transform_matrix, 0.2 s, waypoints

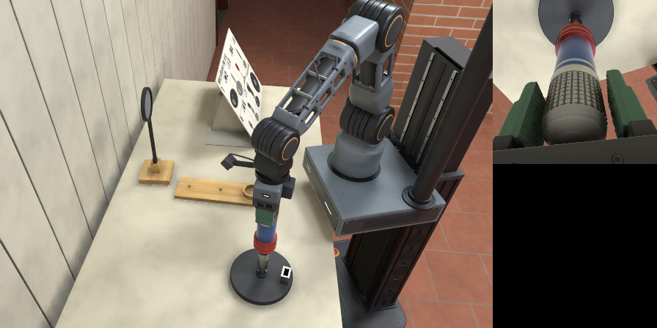R 399 245 1091, 0 1 -100, -47 -88 -1, 56. Base. Camera 596 815 1753, -18 -73 -66, -98 21 4
matrix: 0.881 -0.473 0.001 0.399 -0.473 -0.881 0.012 0.245 -0.005 -0.011 -1.000 1.091; gripper: 0.056
base: 0.000 0.000 0.000

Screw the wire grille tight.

matrix: 1.000 -0.013 0.000 0.400 -0.013 -1.000 0.005 0.246 0.000 -0.005 -1.000 1.091
